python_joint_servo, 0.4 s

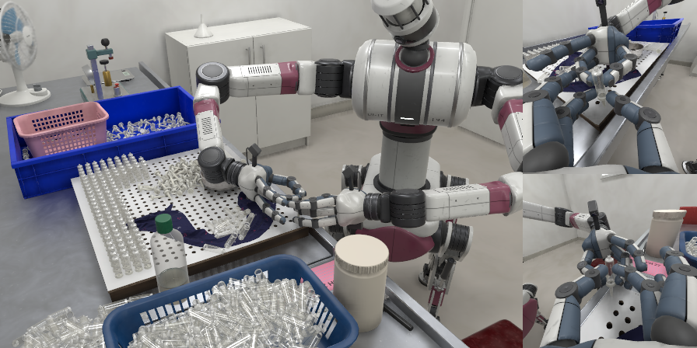R joints 137 69 60 98 12 -50 -25, 678 -215 98, 22 97 -10, 98 -22 3, 5, tips 0 -12 144, 23 78 145, 0 11 146, -23 78 145. L joints 108 15 99 79 -38 -36 6, 669 -196 71, -12 -98 -19, -98 15 -16, 12, tips 0 3 141, 23 -62 147, 0 -26 148, -23 -40 147. Torso joints 16. Camera 1611 30 676, -83 -29 -48, -31 95 -4
right.servo_j([2.386, 1.200, 1.040, 1.703, 0.207, -0.880, -0.445])
right.gripper.move(0.005)
right.move_thumb(0.000, -0.012, 0.144)
right.move_index(0.023, 0.078, 0.145)
right.move_middle(0.000, 0.011, 0.146)
right.move_ring(-0.023, 0.078, 0.145)
left.servo_j([1.891, 0.257, 1.724, 1.376, -0.655, -0.621, 0.110])
left.gripper.move(0.012)
left.move_thumb(0.000, 0.003, 0.141)
left.move_index(0.023, -0.062, 0.147)
left.move_middle(0.000, -0.026, 0.148)
left.move_ring(-0.023, -0.040, 0.147)
torso.move(0.016)

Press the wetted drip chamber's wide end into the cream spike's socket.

right.servo_j([2.398, 1.201, 1.038, 1.709, 0.201, -0.874, -0.432])
right.gripper.move(0.000)
right.move_thumb(0.000, 0.011, 0.132)
right.move_middle(0.000, -0.023, 0.124)
left.servo_j([1.892, 0.256, 1.724, 1.377, -0.655, -0.621, 0.112])
left.gripper.move(0.000)
left.move_thumb(0.000, 0.001, 0.140)
left.move_middle(0.000, -0.020, 0.147)
left.move_ring(-0.023, -0.041, 0.147)
